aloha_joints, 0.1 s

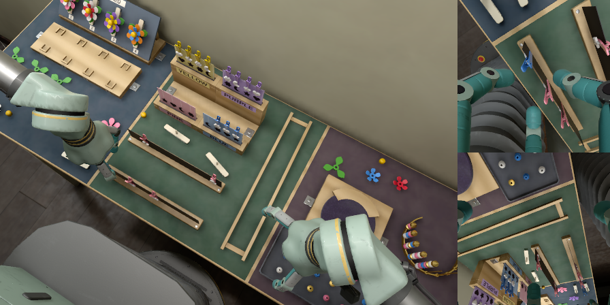R joints 78 59 -75 136 -126 105 94, 365 -218 199, 6 17 -98, -62 78 9, 135, tips 0 -76 146, 65 37 147, -65 38 146. L joints 102 48 -123 139 -126 81 68, 331 215 128, 0 -1 -100, 100 1 0, 47, tips 0 32 147, 28 -15 146, -27 -16 147. Torso joints 413. Base. Camera 224 -139 897, 32 16 -93, 51 -86 3
[1.779, 0.845, -2.143, 2.423, -2.207, 1.408, 1.188, 0.33, 0.000, 0.032, 0.147, 0.028, -0.015, 0.146, -0.027, -0.016, 0.147, 1.359, 1.038, -1.315, 2.370, -2.197, 1.838, 1.638, 0.95, 0.000, -0.076, 0.146, 0.065, 0.037, 0.147, -0.065, 0.038, 0.146, 0.413, 0.000, 0.000, 0.000]

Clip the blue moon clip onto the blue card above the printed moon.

[1.695, 0.877, -2.193, 2.435, -2.330, 1.386, 1.220, 0.33, 0.000, 0.032, 0.147, 0.028, -0.016, 0.146, -0.028, -0.015, 0.146, 1.359, 1.037, -1.317, 2.367, -2.197, 1.838, 1.636, 0.95, 0.000, -0.076, 0.146, 0.065, 0.037, 0.147, -0.066, 0.038, 0.146, 0.413, 0.000, 0.000, 0.000]
